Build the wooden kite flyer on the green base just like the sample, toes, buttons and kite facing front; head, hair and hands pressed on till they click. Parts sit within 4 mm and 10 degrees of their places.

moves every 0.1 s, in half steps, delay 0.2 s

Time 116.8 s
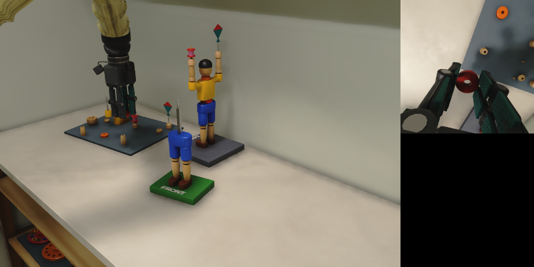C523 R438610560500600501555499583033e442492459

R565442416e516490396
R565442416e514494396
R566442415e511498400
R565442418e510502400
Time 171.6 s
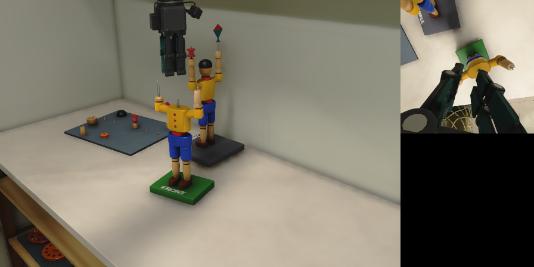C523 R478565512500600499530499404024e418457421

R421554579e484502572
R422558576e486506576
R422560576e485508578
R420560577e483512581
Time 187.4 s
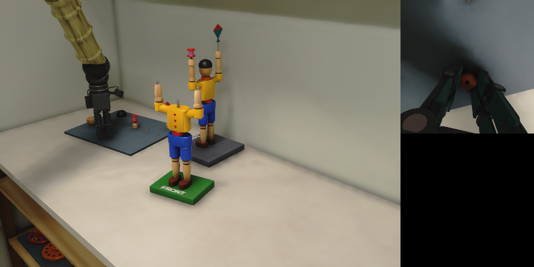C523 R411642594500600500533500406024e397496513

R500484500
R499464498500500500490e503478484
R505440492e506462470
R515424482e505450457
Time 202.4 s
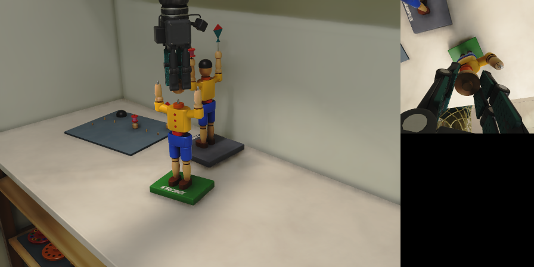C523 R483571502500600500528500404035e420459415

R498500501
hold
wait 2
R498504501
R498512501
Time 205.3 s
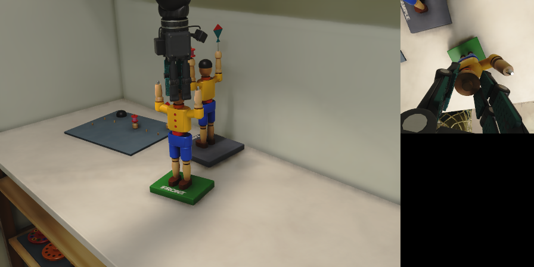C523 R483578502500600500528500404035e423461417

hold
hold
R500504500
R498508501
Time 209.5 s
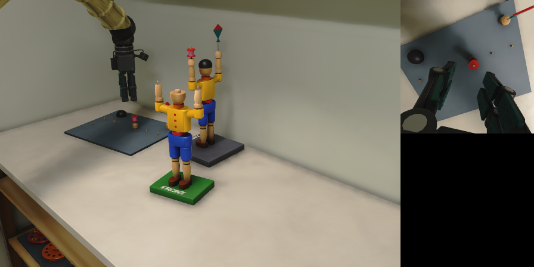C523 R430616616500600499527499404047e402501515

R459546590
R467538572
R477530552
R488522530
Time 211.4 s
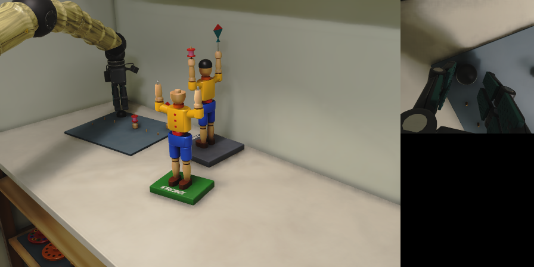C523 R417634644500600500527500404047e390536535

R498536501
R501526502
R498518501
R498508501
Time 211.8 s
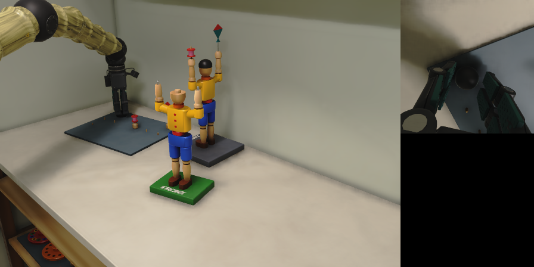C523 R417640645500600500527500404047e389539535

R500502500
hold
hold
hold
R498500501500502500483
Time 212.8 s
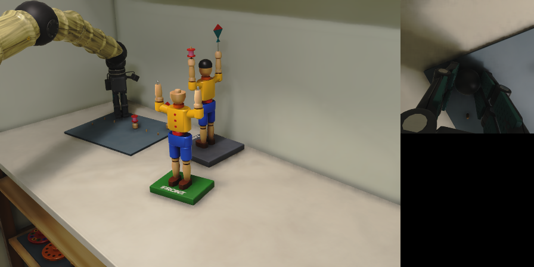C523 R417642645500600500526500403038e389541536

R499490498500498500490
R499476498e507486497
R502454495500500500500
R507436489
R513424472
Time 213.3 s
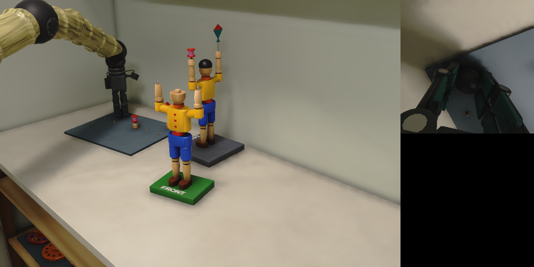C523 R417640645500600500527500404038e390540535

R523418448
R534424425
R543440409
R545450404e542406431
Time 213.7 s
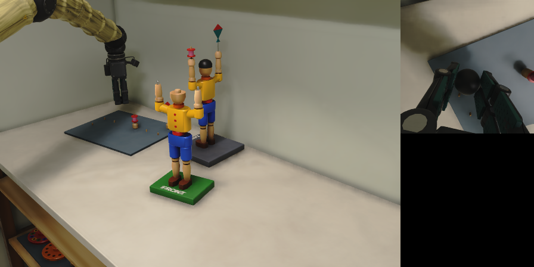C523 R420624638500600500526500404038e393522529

R546452401
R547452399
R547452397
R547452397
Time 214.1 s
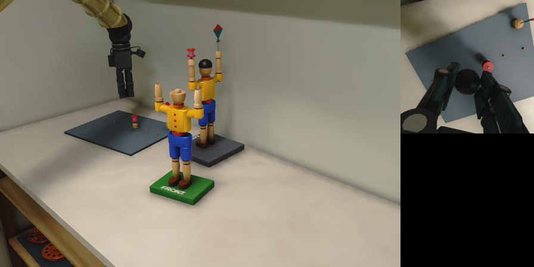C523 R429612618500600501526501404038e401500514

R547452399e534438419
R547452399
R549454398
R547452399
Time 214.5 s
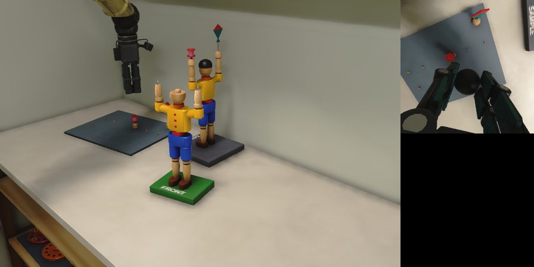C523 R439602595500600501526501404038e407483496

R548452401
R548452401e524460410
R549454398
R549454398
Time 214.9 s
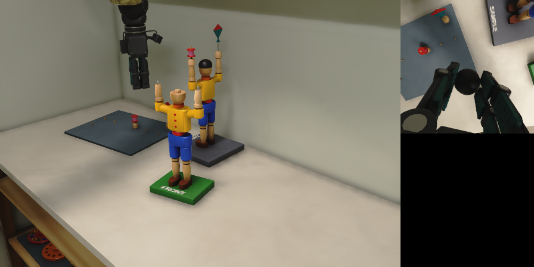C523 R450591573500600501526501404038e412471477

R547452399
R547452399
R547452399e512478408
R548454401e512482406
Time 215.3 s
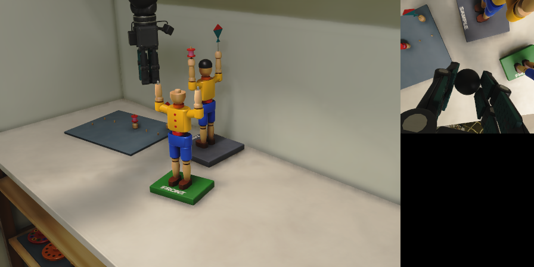C523 R460581551500600501526501404038e416463456

R550454400e507484410
R549458398
R549466396498500501500
R545478404
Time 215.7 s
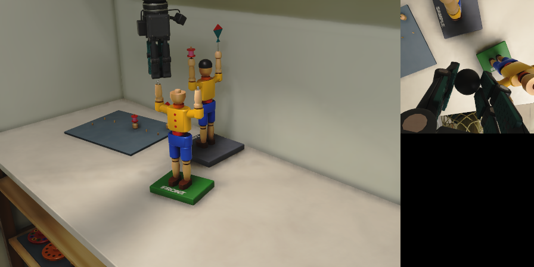C523 R471571528500600501526501404038e417459435

R540486419e507502438
R531494439e507504455
R520502463e505502474
R510512481e505502492
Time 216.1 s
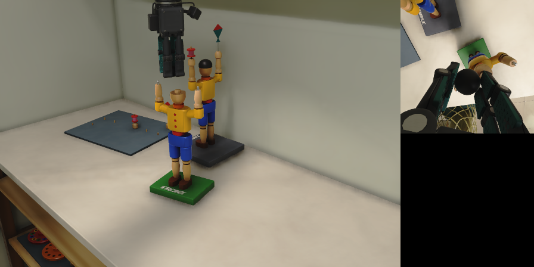C523 R480565507499600501526501404038e418458417

R502518495
R499516498
R500508500
R498502501
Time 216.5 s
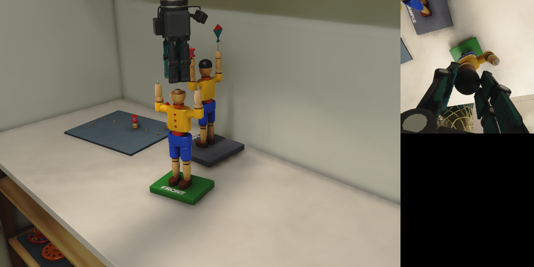C523 R483567502500600500526500404038e420458414

R498500501
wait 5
R496500501
hold
R498498501
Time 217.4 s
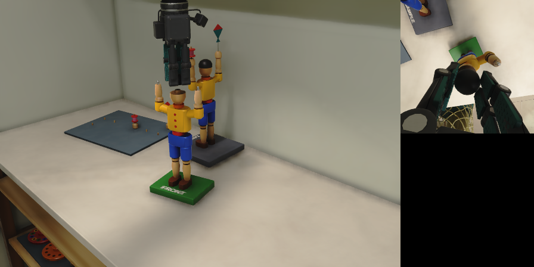C523 R483569502500600500526500404038e420459414

hold
R500500500
R498508501
R498514501
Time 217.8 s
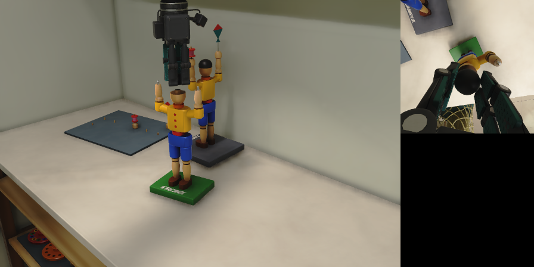C523 R483569502500600500526500404038e420459414

R500516500
R500514500
R498512501
R498510501
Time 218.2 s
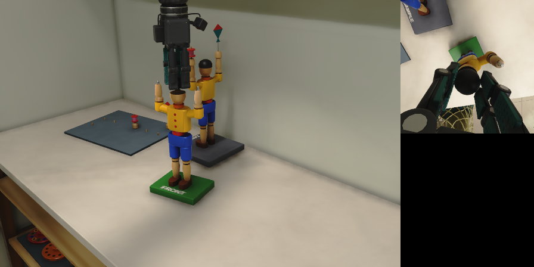C523 R483571502500600500526500404038e421459415

R498506501
hold
hold
hold
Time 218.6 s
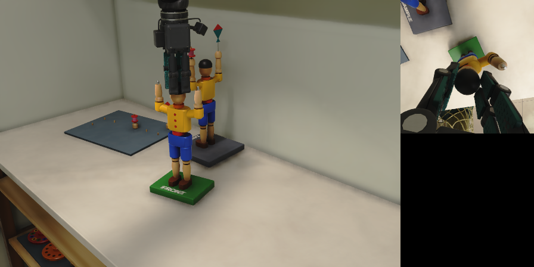C523 R483574502500600500526500404038e421460416

R500504500
R500510500
R498512501
R497514499
hold
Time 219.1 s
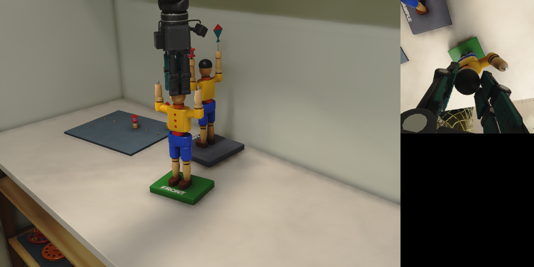C523 R483575502500600500526500404038e422460416

hold
R500514500
hold
hold
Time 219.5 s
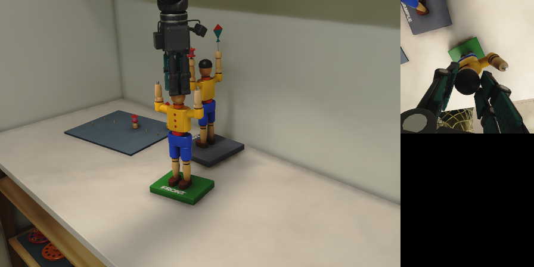C523 R483575502500600500526500404038e421460416

R499502498e504504494
R499492498e501502491
R500490500
R498490501
hold
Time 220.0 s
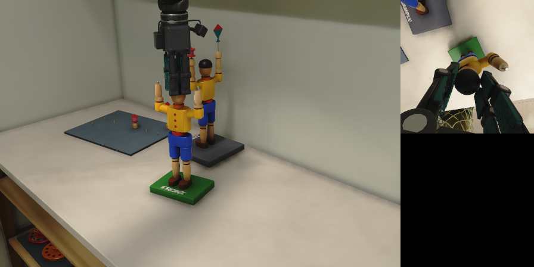C523 R483575502500600500526500404038e422460415

hold
hold
R498502501
R498506501
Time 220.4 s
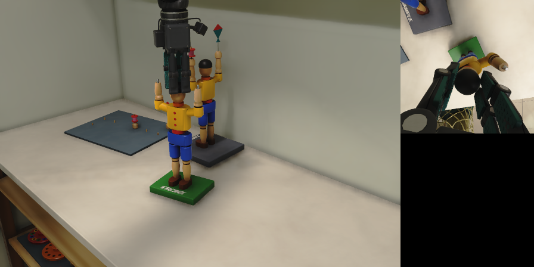C523 R483574502500600500526500404038e421460415

R498504501
R498500501500500500510
R498500501500500500508
hold
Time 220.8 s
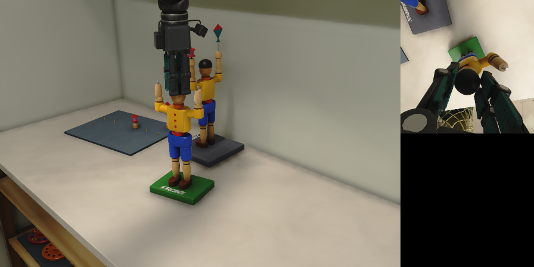C523 R483575502500600500526500404038e422460416

hold
hold
hold
R500478500
R498456501
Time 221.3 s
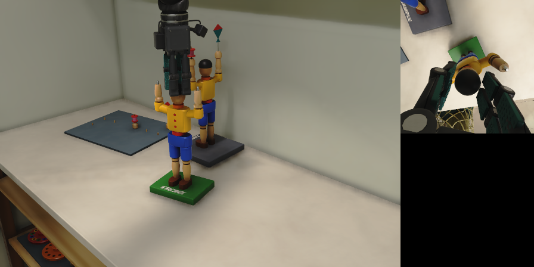C523 R483575502500600500526500404046e422460416

R494442507
R491440516500498500500e485488495
R484458536500494500500e493494511
R477486553500490500497e497500533
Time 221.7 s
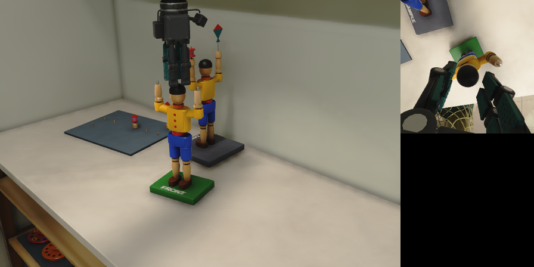C523 R482567503500600500526500404046e419458415

R467518572500488500500e505506554
R460542586500486500500e513512568
R458552593500484500500e515518580
R457558595500484500500e514524582
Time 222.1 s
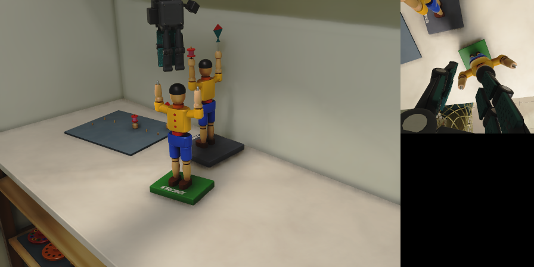C523 R477563514500600500533500406043e418458421

R457560595502484499500
R457560595502484499496
R457560595502484499500
R456560598503484501494
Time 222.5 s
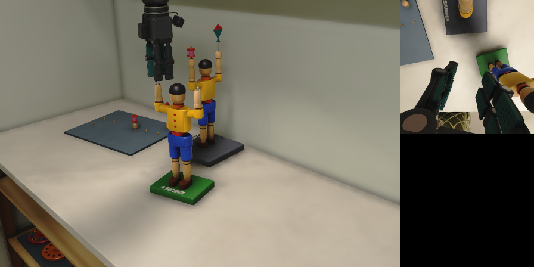C523 R468576535500600499544499410043e421462440

R455560596503484501500e506540585
R457560595502484499500e504544584
R457560595502484499500e500548585
R457560595502484499497
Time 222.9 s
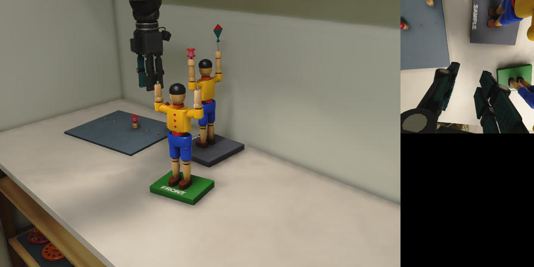C523 R459589556500600499555499416037e422470460

R457560597502484499500
R457560597502484499500
R457560595503484501500
R457560595503484501497
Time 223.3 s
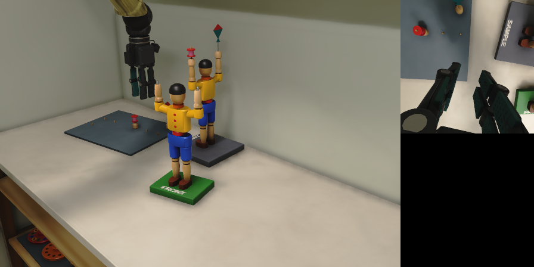C523 R450602578500600499565499424034e421481480

R460558592502486499500e486568576
R460554588502486499500e484568570
R468544570502488499500e484556555
R478532551502492499500
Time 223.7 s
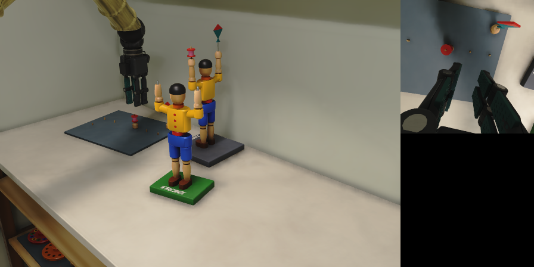C523 R440615599499600499573500432031e417496499

R487522528504496499500
R495520510
R499514503
R501508502
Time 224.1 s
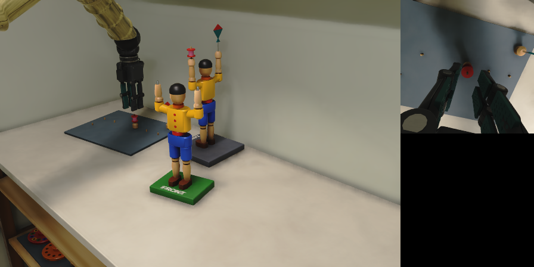C523 R435623611500600499578500437031e414506509

hold
hold
hold
hold
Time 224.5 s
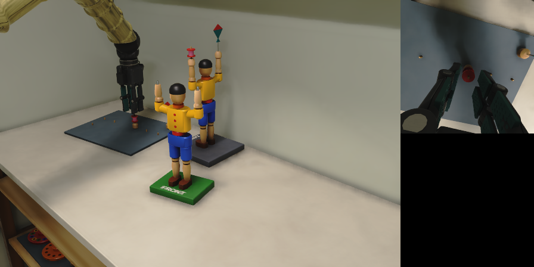C523 R435626611500600500578500437031e414507509

hold
R499500498
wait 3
R502518499
R503538501
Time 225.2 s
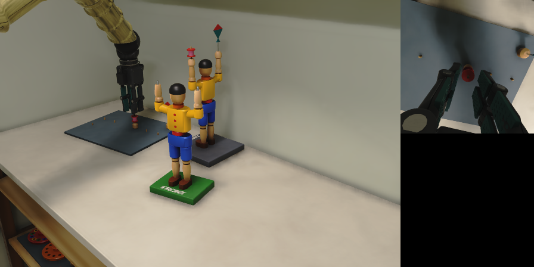C523 R435626611500600500578500437031e414507509

R503554501
R500556500
R497546499
R500532500
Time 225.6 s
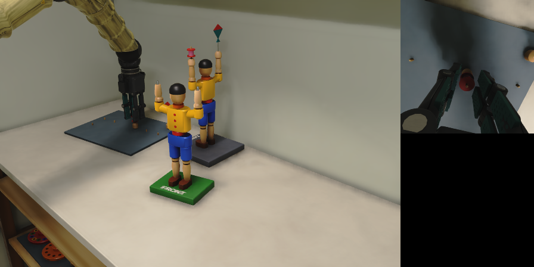C523 R436635611500600500578500437031e415511511

R500518500
R499510498
hold
hold
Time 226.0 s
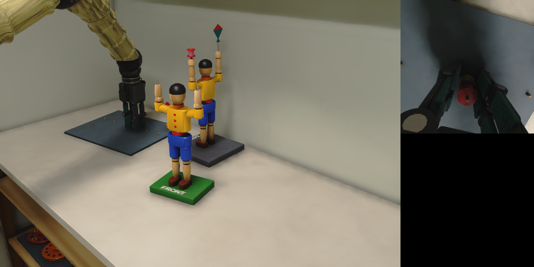C523 R435641611500600500578500437031e415516513

hold
R500500500500500500482
hold
hold
hold
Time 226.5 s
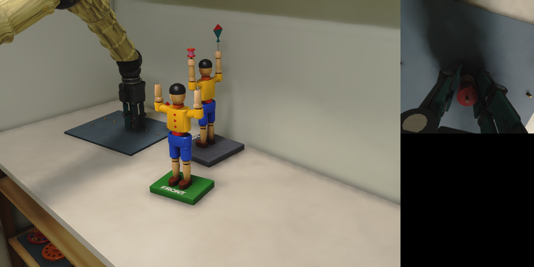C523 R435641611500600500578500437024e415516513

R500490500
R500476500
R500454496500500500490e505476485
R504434488
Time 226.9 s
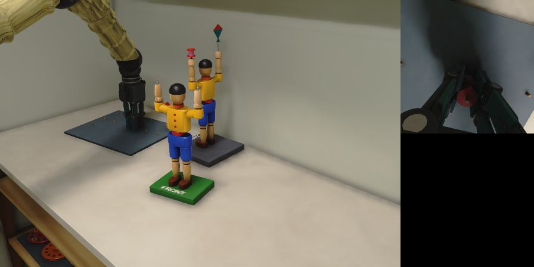C523 R436640611500600500578500437019e415516513

R517422470
R527420447
R538424426
R544434413e534436419
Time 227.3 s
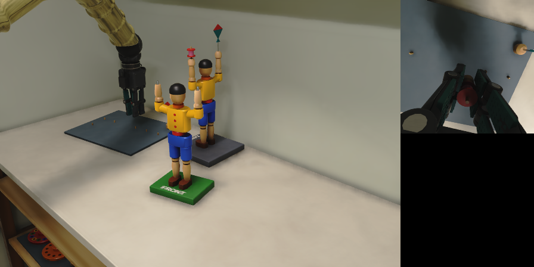C523 R438626606500600501578500437019e416506507

R548442407
R550444404
R550442404
R549442403
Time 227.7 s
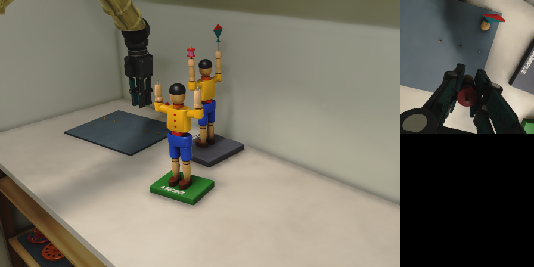C523 R448611587500600501578500437019e422491490

R551442402e527460407
R551444404
R551444404
R550442404
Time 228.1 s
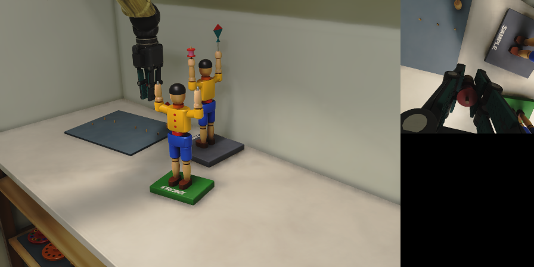C523 R459598565500600501578500437019e428480469

R550442404e515476403
R550442404
R551444404
R551442404
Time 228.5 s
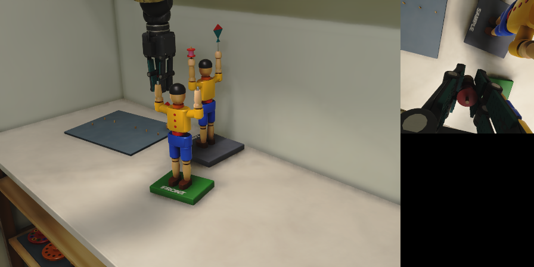C523 R470586544500600501578501437019e431473447

R548442405e503490407
R550442404e504494409
R553446403e501496412
R553452401
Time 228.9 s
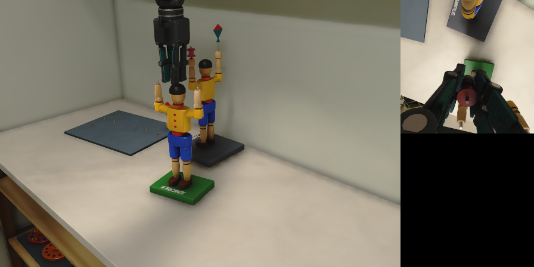C523 R481573523500600501578501437019e432469425

R548458407
R541464421
R531478441e501506457
R521494464
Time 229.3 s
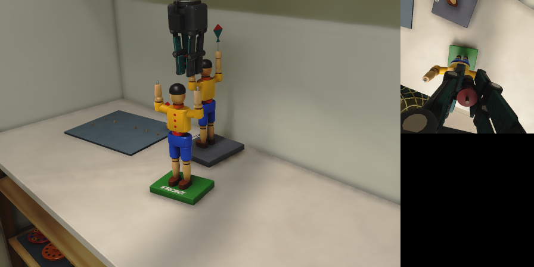C523 R492563502500600501578501437019e431469406

R510508481498498501500
R502514495
R500514500
R498510501
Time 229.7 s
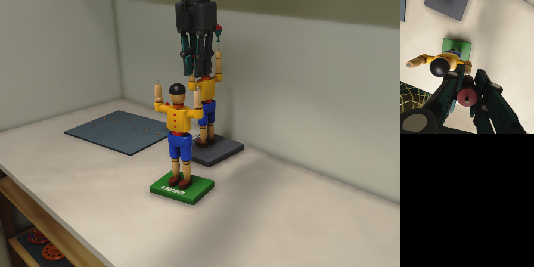C523 R495563494499600500578501438019e432470398

hold
hold
hold
hold
hold
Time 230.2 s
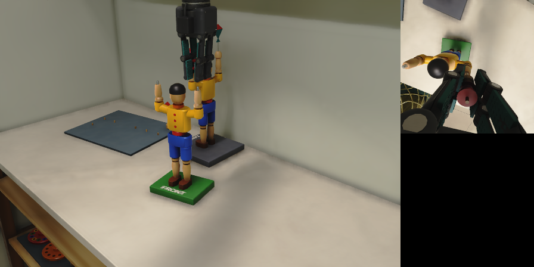C523 R495564495500600500578500438019e432471399

R498498501
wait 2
R498504501
R496512501
R498514501
R498512501
R497510499
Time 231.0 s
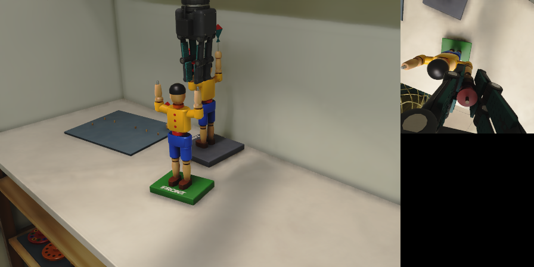C523 R495566495499600500578500438019e433471399

R497510499
R498510501
R498510501
R498506501
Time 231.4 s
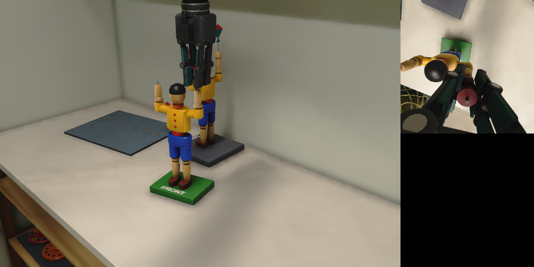C523 R495569495500600500578500438019e433472399

hold
hold
R498504501
R497508499
R497512499e506506498
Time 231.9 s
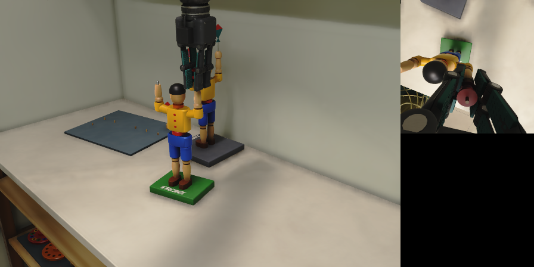C523 R495570495500600500578500438019e433472400

R497516499e507508497
R497516499e504506500
R496516500498500501500e503504503
hold
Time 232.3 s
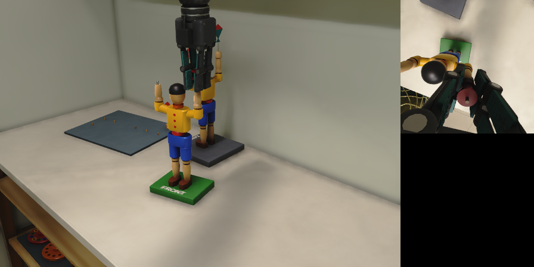C523 R495571494500600501578500437019e434472399

hold
R498516501
hold
R498514501
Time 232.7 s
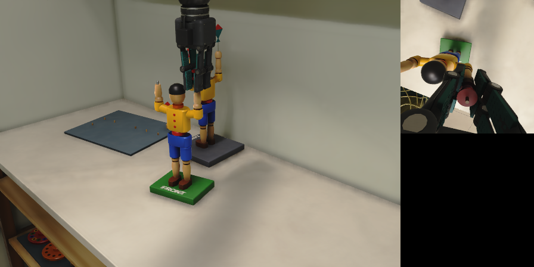C523 R495571494500600501578500437019e434472399

R496502501
R496492500
R497490499
hold
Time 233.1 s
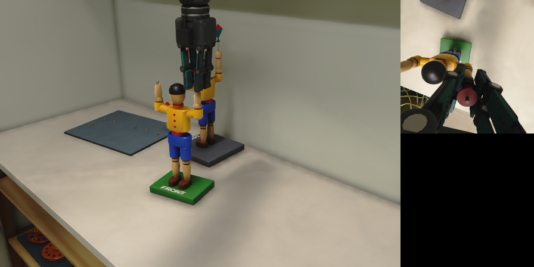C523 R495570494500600500578500437019e434472399

R498494501
hold
hold
hold
